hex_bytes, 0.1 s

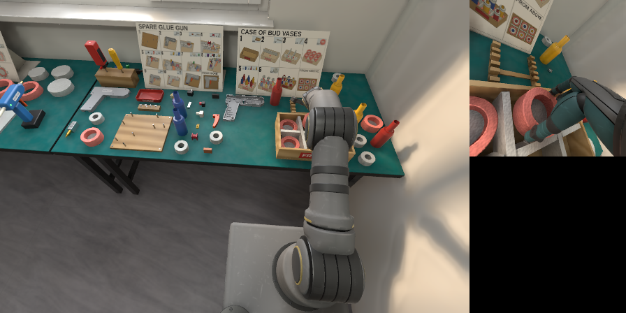R 337 675 620, 1 100 0, 76 -1 65, 53, tips 13 -4 105, 13 85 105, 5 38 54. Base. Head 4 57. Camera 771, 0 84 54, 100 0 0

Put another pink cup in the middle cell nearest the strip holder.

7FA7F586C800800800895800800800800800800800800800800800800800800
